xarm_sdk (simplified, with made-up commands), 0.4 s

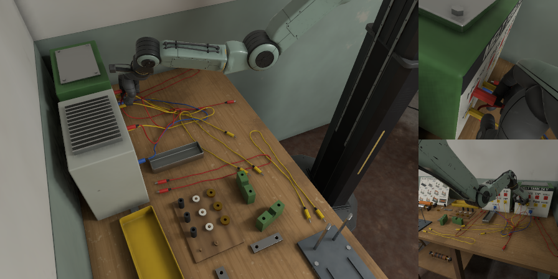R 819 -45 116, 25 22 -94, 30 -94 -14, 0, tips 23 42 128, 24 71 130, 8 53 84, -13 50 75. Base. Camera 646 813 827, -10 -66 -74, -99 15 -1
arm.set_servo_cartesian([819.0, -45.5, 116.2, -171.6, -17.5, 14.9])
arm.set_gripper_position(2)
arm.move_thumb(22.9, 42.4, 128.0)
arm.move_index(24.2, 70.8, 129.9)
arm.move_middle(8.1, 52.6, 84.4)
arm.move_ring(-13.3, 49.6, 74.7)
base.move(0.0, 0.0, 0.0)

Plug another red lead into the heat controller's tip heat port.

arm.set_servo_cartesian([750.4, -60.6, 158.4, -172.0, -17.5, 14.8])
arm.set_gripper_position(69)
arm.move_thumb(22.1, 36.0, 129.0)
arm.move_index(23.4, 76.0, 130.6)
arm.move_middle(8.0, 52.7, 90.0)
arm.move_ring(-13.3, 48.6, 79.5)
base.move(-0.1, 0.0, 0.0)
